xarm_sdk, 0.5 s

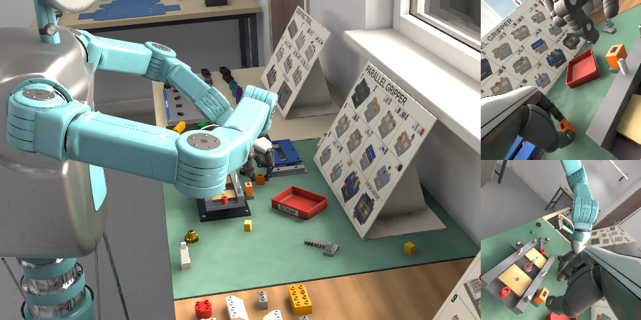R 485 0 117, -1 3 -100, 1 100 3, 18, tips 15 24 124, 15 70 126, 6 43 74. L 532 131 22, 5 -1 -100, -94 33 -5, 7, tips 15 -31 124, 16 -63 125, 7 -44 72. Base. Camera 313 -1352 773, 10 90 -42, 99 -14 -6
right.set_servo_cartesian([485.2, 0.4, 116.5, 178.1, -0.4, 179.4])
right.set_gripper_position(161)
right.move_thumb(14.9, 23.5, 123.9)
right.move_index(15.1, 70.1, 125.6)
right.move_middle(6.1, 43.4, 74.3)
left.set_servo_cartesian([532.0, 131.2, 22.1, -177.2, 0.4, -109.4])
left.set_gripper_position(64)
left.move_thumb(15.2, -31.3, 124.2)
left.move_index(15.6, -63.4, 125.1)
left.move_middle(6.6, -43.8, 71.7)
base.move(0.0, 0.0, 0.0)

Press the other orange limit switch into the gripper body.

right.set_servo_cartesian([485.1, 0.4, 116.6, 178.1, -0.4, 179.4])
right.set_gripper_position(160)
right.move_thumb(15.1, 23.3, 124.0)
right.move_index(15.0, 69.9, 125.6)
right.move_middle(5.7, 43.5, 73.8)
left.set_servo_cartesian([532.7, 130.7, 56.1, -177.2, 0.4, -109.4])
left.set_gripper_position(0)
left.move_thumb(16.2, -45.4, 120.3)
left.move_index(17.6, -50.5, 121.1)
left.move_middle(6.6, -43.9, 67.0)
